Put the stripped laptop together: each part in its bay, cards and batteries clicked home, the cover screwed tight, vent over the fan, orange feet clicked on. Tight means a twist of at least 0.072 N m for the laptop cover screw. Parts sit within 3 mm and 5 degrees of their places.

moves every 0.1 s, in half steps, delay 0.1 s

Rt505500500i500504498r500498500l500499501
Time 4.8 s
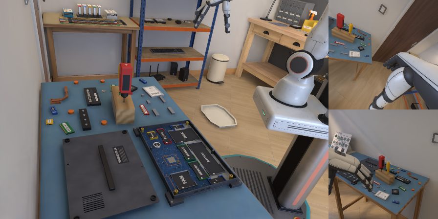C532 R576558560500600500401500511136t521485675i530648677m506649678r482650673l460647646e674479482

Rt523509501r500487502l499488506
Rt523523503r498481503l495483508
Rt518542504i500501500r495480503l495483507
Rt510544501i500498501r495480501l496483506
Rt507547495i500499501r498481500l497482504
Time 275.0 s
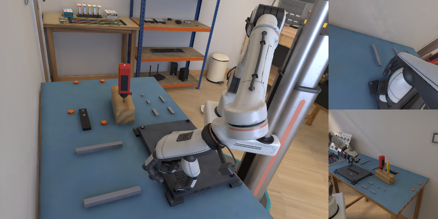C532 R525627358500600500405500532013t524542655i525591656m508561605r486557594l470555585e592527443

R499502506
R496502507
R495502504
R496502498
R498502495
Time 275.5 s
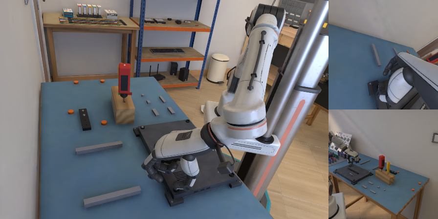C532 R525627358500600500405500532013t524542655i525591656m508561605r486557594l470555585e592527444

R503502495
R506502496
R510502498
R510504503t500499501
R507504508
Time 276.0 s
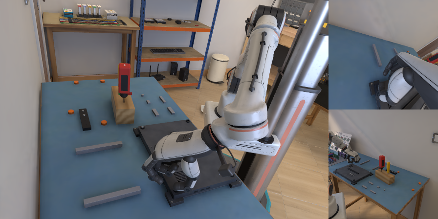C532 R525627357500600500405500532013t524542655i525591656m508561605r486557594l470555585e592527443

R503502511
R499502511
R496502507
R492500503
R491500500t500501499
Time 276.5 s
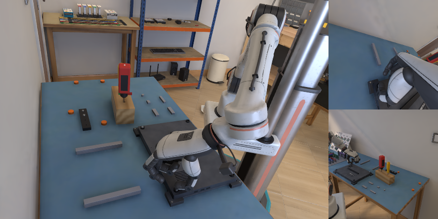C532 R526627358500600500405500532014t524541655i525591656m508561605r486557594l470555585e592526444

R495500497
R501500498
R507500499
hold
hold
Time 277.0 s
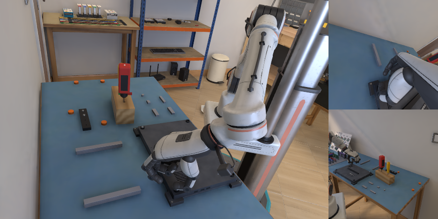C532 R525627358500600500405500532012t524542654i525591656m508561605r486557594l470555585e592527443

hold
R499496502t500504500i500495500
R499494502
R501488503
R498482504t500503500i500496500
R486472515500502500500
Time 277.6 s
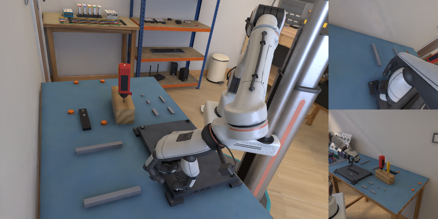C532 R525627358500600500405500532007t524546654i525587657m508561605r486557594l470555585e592527443

R470466532500504500500
R448466552500506500500t500500499i500497499r500500499
R434472567500508500500t500504498i501494497m500501497r500501496l500501497
R425480576500510500500t500499500i501499499m500501501r500500499l501500500
R425484576500510500500t500503499i501496498m500500499r500500499l500500499
